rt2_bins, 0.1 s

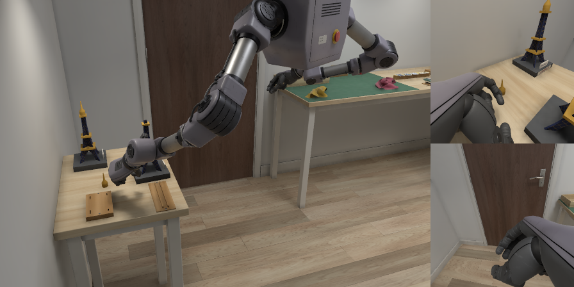R 347 -333 192, 37 53 -77, 82 -58 0, 19, tips 15 30 124, 22 63 126, 5 64 126, -11 40 66, -27 38 59. L 356 521 60, 31 -47 -82, -76 -65 8, 19, tips 16 -23 108, 23 -69 110, 5 -43 74, -11 -40 66, -27 -38 59. Base. Camera -649 1131 700, 62 -66 -41, -73 -68 -1

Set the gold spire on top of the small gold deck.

0 128 128 128 128 128 128 205 128 128 128 128 128 128 128 128 128 128 128 128 128 128 128 141 140 126 128 128 128 205 128 128 128 128 128 128 128 128 128 128 128 128 128 128 128 128 128 128
